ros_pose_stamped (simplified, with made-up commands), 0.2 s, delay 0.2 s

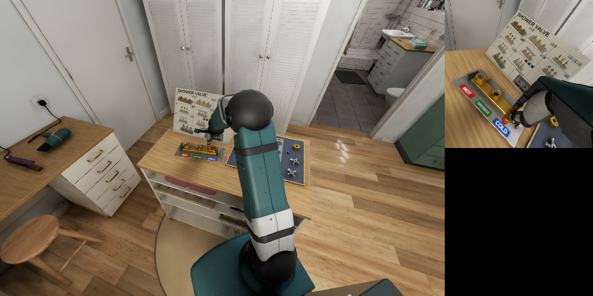R 642 -28 137, 1 22 -98, 92 -37 -7, 0, tips 15 37 124, 16 55 126, 7 43 69. Base. Head -21 46. Camera -10 143 774, 66 -25 -71, -37 -93 -1
pose: {position: {x: 0.6423, y: -0.0284, z: 0.1369}, orientation: {x: -0.826, y: -0.552, z: -0.065, w: 0.089}}
gripper: {position: 0.0000}
thumb: {thumb_x: 0.0152, thumb_y: 0.0365, thumb_z: 0.1240}
index: {index_x: 0.0161, index_y: 0.0551, index_z: 0.1258}
middle: {middle_x: 0.0066, middle_y: 0.0433, middle_z: 0.0692}
base: {forward: 0.0000, left: 0.0000, turn_left: 0.000}
head: {pan: -0.374, tilt: 0.805}

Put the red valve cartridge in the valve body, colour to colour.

pose: {position: {x: 0.7380, y: 0.0592, z: 0.1432}, orientation: {x: -0.788, y: -0.606, z: -0.064, w: 0.093}}
thumb: {thumb_x: 0.0155, thumb_y: 0.0395, thumb_z: 0.1233}
index: {index_x: 0.0168, index_y: 0.0511, index_z: 0.1244}
middle: {middle_x: 0.0066, middle_y: 0.0433, middle_z: 0.0697}
base: {forward: -0.0003, left: 0.0000, turn_left: 0.000}
